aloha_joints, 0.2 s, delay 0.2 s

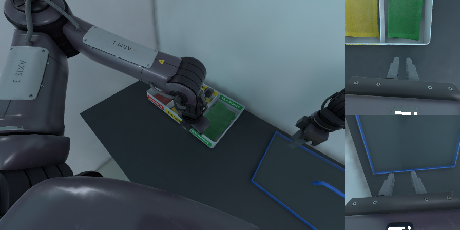R joints 116 59 -120 95 -81 12 58, 495 -354 946, -1 0 -100, -91 42 0, 38. L joints 115 26 -107 123 -66 -1 156, 420 28 966, 25 -15 -96, -50 -86 0, 16. Torso joints 705. Base. Camera 133 29 1408, 58 19 -80, 31 -95 0
[2.004, 0.459, -1.876, 2.147, -1.150, -0.011, 2.728, 0.14, 2.019, 1.032, -2.101, 1.651, -1.411, 0.212, 1.012, 0.34, 0.705, 0.000, 0.000, 0.000]

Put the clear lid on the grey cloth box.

[2.003, 0.459, -1.877, 2.144, -1.149, -0.011, 2.725, 0.14, 2.017, 1.029, -2.101, 1.646, -1.409, 0.213, 1.011, 0.34, 0.705, -0.058, -0.082, 0.005]
